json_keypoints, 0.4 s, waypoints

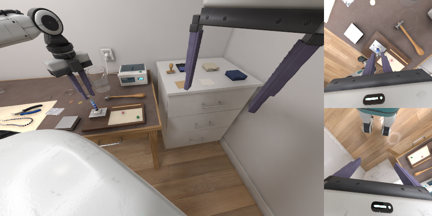R 369 51 309, 0 0 -100, 0 100 0, 128. L 282 542 155, 0 0 -100, 100 2 0, 22. Camera 138 46 450, 60 40 -69, 55 -83 0
{"right": {"points": [368.7, 50.7, 428.8, 368.6, -23.0, 308.6, 368.8, 125.0, 308.9]}, "left": {"points": [282.6, 542.1, 274.6, 302.9, 542.0, 154.5, 261.4, 541.1, 154.7]}}

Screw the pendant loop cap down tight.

{"right": {"points": [368.6, 51.6, 428.8, 368.7, -22.2, 308.6, 368.5, 125.8, 308.9]}, "left": {"points": [281.7, 542.4, 274.7, 295.3, 557.4, 154.6, 268.1, 526.0, 154.8]}}
